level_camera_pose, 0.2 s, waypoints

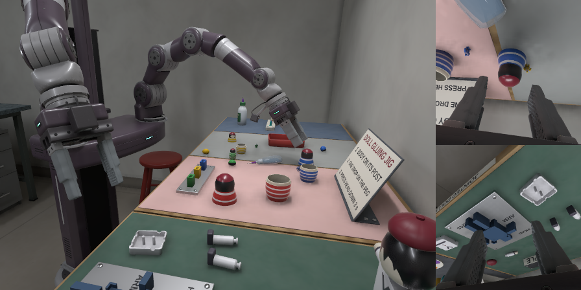R -189 195 410, 36 88 -32, 66 1 75, 57. L 257 248 856, 52 80 -30, 49 1 87, 52. Base. Camera 324, 0 30 95, 100 -1 0
R453549352536588468566501575057 L564562464552580470549501587052 B500500500

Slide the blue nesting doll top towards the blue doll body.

L565563464552580470549501587052
